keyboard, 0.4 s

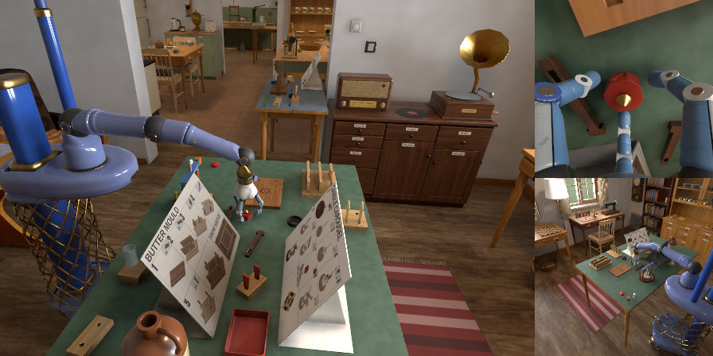R -75 781 1093, 1 100 0, 63 0 -78, 64, tips 0 -40 147, 34 20 147, -34 20 146. Base. Camera 801, 1 49 87, 100 -1 0

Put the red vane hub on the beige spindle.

> x15 thumb 0 9 0 index -8 -5 0 middle 7 -4 0
